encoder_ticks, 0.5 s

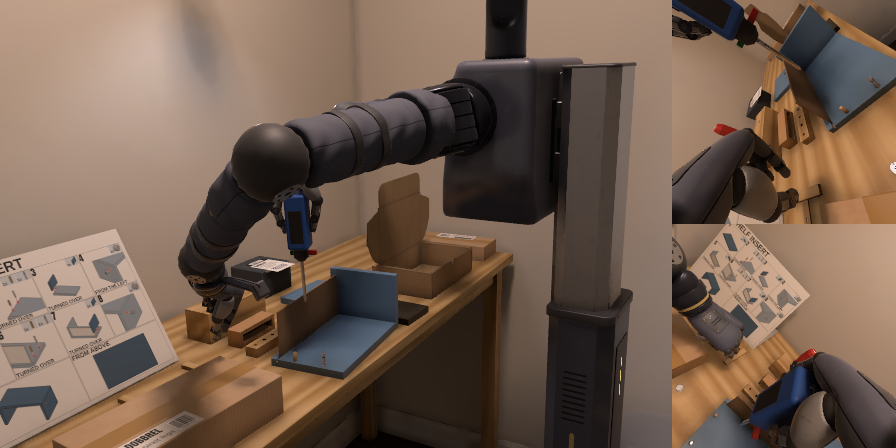R joints 85 -10 -88 103 49 -96 91, 383 192 280, -1 0 -100, 95 32 -1, 35, tips 12 21 124, 23 71 125, 7 72 125, -10 43 56, -22 42 51. L joints 77 82 -113 103 140 -23 -104, 452 349 108, 34 -3 -94, -29 95 -13, 6, tips 14 -32 125, 15 -62 126, 7 -43 74, -10 -40 66, -22 -39 59. Torso joints 745. Base. Camera -384 1145 569, 56 -79 -23, -82 -57 -4
3012,1935,1047,3218,2608,960,3083,35,12,21,124,23,71,125,7,72,125,-10,43,56,-22,42,51,2923,2977,759,3222,3643,1788,861,6,14,-32,125,15,-62,126,7,-43,74,-10,-40,66,-22,-39,59,745,0,0,2048

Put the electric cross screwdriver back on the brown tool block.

3036,2028,1065,3076,2629,1033,2990,21,16,62,108,21,50,119,6,50,116,-10,43,56,-22,42,51,2933,2974,743,3220,3656,1792,849,5,14,-32,124,15,-62,126,6,-43,74,-10,-40,66,-21,-38,58,747,0,0,2048
